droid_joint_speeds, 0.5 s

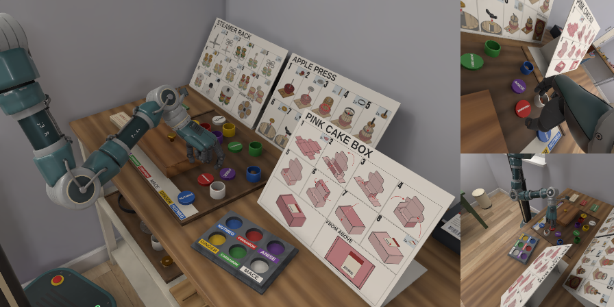R joints -6 24 12 112 -10 -95 65, 400 -428 84, 0 -2 -100, 27 -96 1, 61, tips 16 9 124, 23 85 125, 6 85 125, -10 40 66, -21 39 60. Torso joints 800. Base. Camera -353 -976 812, 68 42 -60, 53 -85 1

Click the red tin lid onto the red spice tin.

[-0.03, -0.04, -0.03, -0.11, -0.04, 0.14, 0.05, 0.36, 0.000, 0.000, 0.000, 0.000, 0.000, 0.000, 0.000, 0.000, 0.000, 0.000, 0.000, 0.000, 0.000, 0.000, 0.000, 0.000, 0.000, 0.000, 0.000]
